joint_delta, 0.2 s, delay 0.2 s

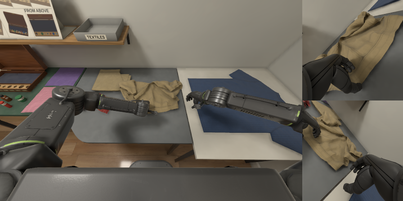R joints 71 71 -94 124 42 -48 53, 465 -238 132, 0 0 -100, 96 29 0, 40, tips 13 13 104, 18 66 105, 4 66 106, -10 66 102, -23 68 92. L joints 71 23 -113 99 24 -64 98, 487 28 15, 0 0 -100, -99 11 0, 40, tips 13 -13 104, 18 -66 105, 3 -65 105, -11 -66 102, -23 -68 92. Torso joints 715. Base. Head 0 54. Camera 126 -1 635, 58 0 -81, 0 -100 0

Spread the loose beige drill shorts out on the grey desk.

Rt500500500i500501499r499500501l500500500 L500500500499502501499488t500494500i500507500m500507500r500506500l500507500 B500500500
